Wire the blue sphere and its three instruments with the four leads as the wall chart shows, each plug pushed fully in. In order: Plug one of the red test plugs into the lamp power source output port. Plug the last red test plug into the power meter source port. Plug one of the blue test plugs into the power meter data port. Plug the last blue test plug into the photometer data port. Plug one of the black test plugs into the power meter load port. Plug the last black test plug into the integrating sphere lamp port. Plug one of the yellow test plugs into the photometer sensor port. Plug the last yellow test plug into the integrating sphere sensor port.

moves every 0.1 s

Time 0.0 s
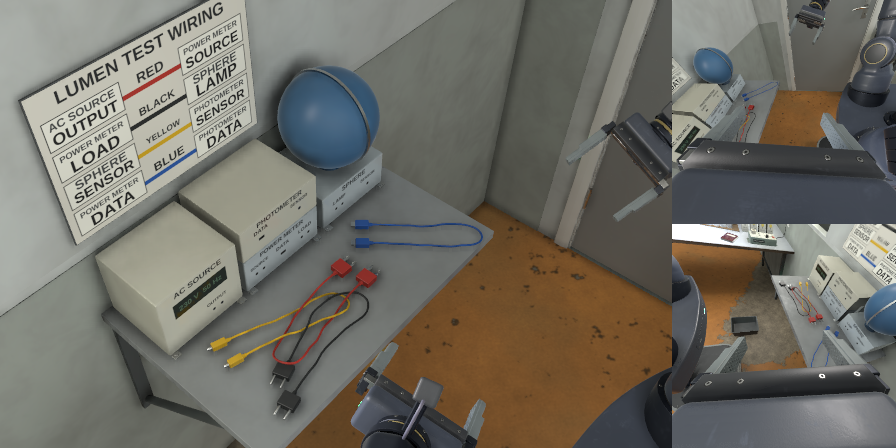C547 R601711467421552467447472580110e671644421 L527691367538543582583524450110e577646296

hold
L501500499 B505501501
B516503504
R499500500 L499500501 B532507507
B545510510
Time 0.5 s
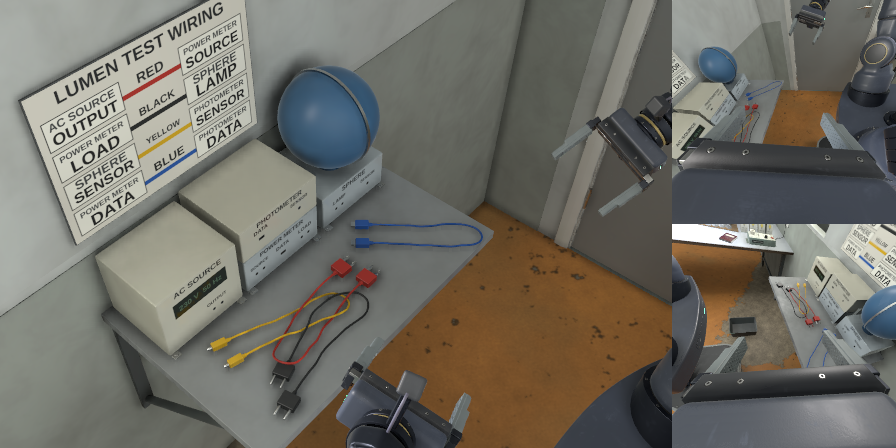C547 R593711470421552466447471579110e665644425 L520690370536543583584524451110e572646299

B555512512
B555512512
B550511511
B541509510
R502499499 B526505506
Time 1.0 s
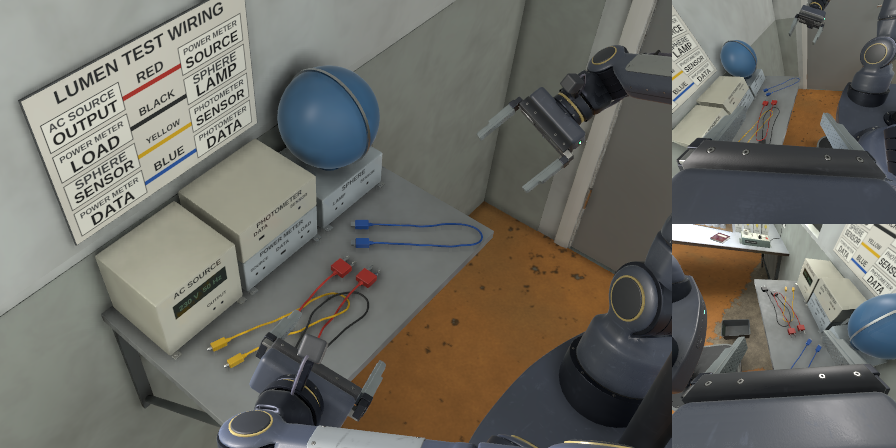C547 R565711483423552462443472577110e639643441 L496691380533543584586524454110e552646311

hold
hold
hold
hold
hold
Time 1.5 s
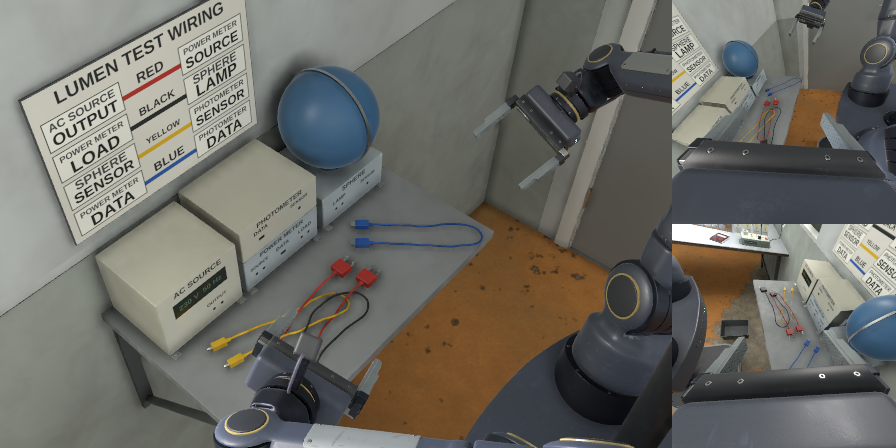C547 R565711484423552463443472577110e637643442 L496691381533543584586524454110e550646312

hold
hold
hold
L500500501
L498503505499500500500
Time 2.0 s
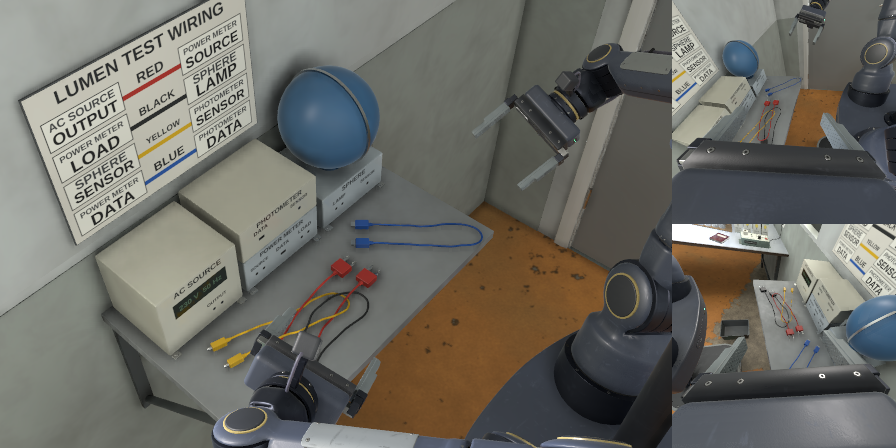C547 R565711484423552463443472577110e637644442 L496691381533543584586524454110e550646312

L495508513497501500500
L491514521494501501500
L488520530493502501500
L487526537492503501500
L487531542493503501500
